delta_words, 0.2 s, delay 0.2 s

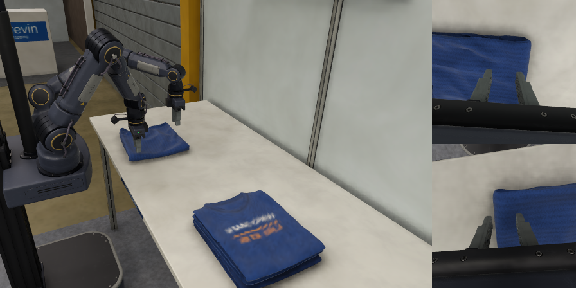R -323 665 1306, -5 99 11, -43 -12 90, 37. L -167 591 1434, -3 100 4, 43 5 -90, 36. Base. Camera 733, 1 44 90, 100 -3 0

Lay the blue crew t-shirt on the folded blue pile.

R right 1 down 3 near 2 tipaway 0 L right 19 down 44 near 35 tipaway 2 tipleft 1 B500500500
